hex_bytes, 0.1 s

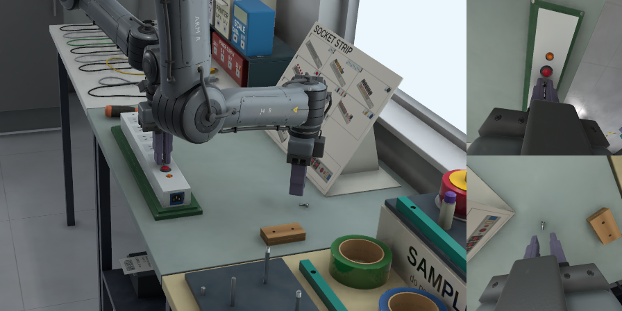R 172 738 1364, 0 100 0, -19 0 -98, 24. L -116 714 1422, 0 100 0, -94 0 -34, 8. Base. Camera 786, 2 44 90, 100 -5 0

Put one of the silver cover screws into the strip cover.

800800800800800800BE47FA802810800800800FFF800800800
